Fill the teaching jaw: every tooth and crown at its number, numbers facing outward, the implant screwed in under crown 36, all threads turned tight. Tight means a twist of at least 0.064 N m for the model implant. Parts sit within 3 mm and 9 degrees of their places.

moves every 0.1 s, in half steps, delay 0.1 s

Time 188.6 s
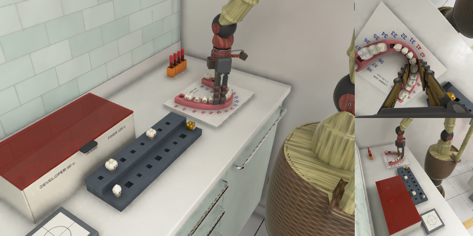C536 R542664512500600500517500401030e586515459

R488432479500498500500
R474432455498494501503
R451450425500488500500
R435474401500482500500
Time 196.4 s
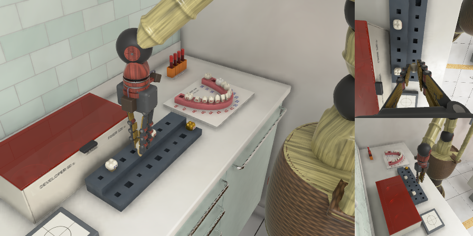C536 R480644424499600499589501454020e565513421

R580498611502482499500
R582498612502482499500
R581498613503480498500
R581498613503480498500
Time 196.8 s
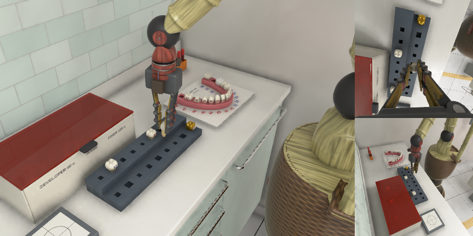C536 R496644446499600499594500465020e576509429

R581498613503480498500
R581498613502480499500
R581498613502480499500
R581498613503480498500
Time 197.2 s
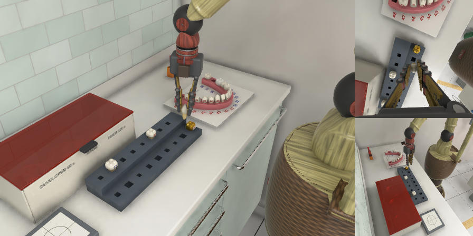C536 R512644469499600499598501479020e584507435

R581498613503480498500
R581498613503480498500
R581500613503482498500
R581500613503482498500
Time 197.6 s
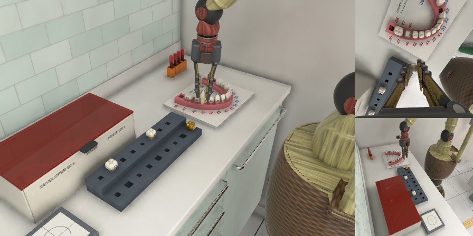C536 R528644491499600499600501493020e590506441

R581498613502484499500
R581498613502484499500
R579498609503486498500
R573500601503488498500
